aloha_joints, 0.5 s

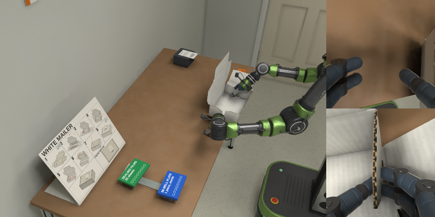R joints -9 -7 99 37 -53 84, 555 -116 804, 57 -9 -82, -17 -99 -1, 0, tips 0 -8 144, 12 6 147, -12 4 144. L joints 30 16 77 71 -105 64, 578 298 865, 38 -45 -81, -9 -89 46, 46, tips 0 32 145, 12 -31 147, -12 -31 147. Torso joints 646. Base. Camera 285 1591 2063, 30 -71 -63, -92 -39 0
[0.522, 0.273, 1.341, 1.240, -1.840, 1.110, 0.36, 0.000, 0.032, 0.145, 0.012, -0.031, 0.147, -0.012, -0.031, 0.147, -0.159, -0.114, 1.723, 0.638, -0.922, 1.463, 0.00, 0.000, -0.008, 0.144, 0.012, 0.006, 0.147, -0.012, 0.004, 0.144, 0.646, 0.000, 0.000, 0.000]

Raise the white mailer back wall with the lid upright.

[0.523, 0.272, 1.342, 1.240, -1.841, 1.110, 0.36, 0.000, 0.032, 0.146, 0.012, -0.031, 0.147, -0.012, -0.031, 0.147, -0.159, -0.112, 1.723, 0.636, -0.929, 1.470, 0.00, 0.000, 0.018, 0.127, 0.012, -0.019, 0.132, -0.012, -0.014, 0.136, 0.646, 0.000, 0.000, 0.000]
